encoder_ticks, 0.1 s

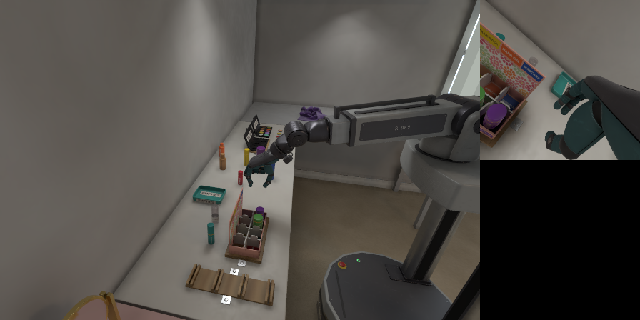R joints -11 82 38 -11 -46 18, 664 111 898, 0 -1 -100, 100 -3 0, 37, tips 15 21 121, 24 74 123, 6 74 123, -9 31 78, -18 32 70. Torso joints 670. Base. Camera 602 887 1391, 15 -88 -46, -98 -18 2
1921,2981,38,1921,1521,2253,37,15,21,121,24,74,123,6,74,123,-9,31,78,-18,32,70,670,0,0,2048

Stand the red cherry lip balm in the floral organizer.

1979,2973,59,1962,1539,2177,38,15,21,121,24,74,123,6,73,123,-9,31,77,-17,32,70,670,0,0,2048
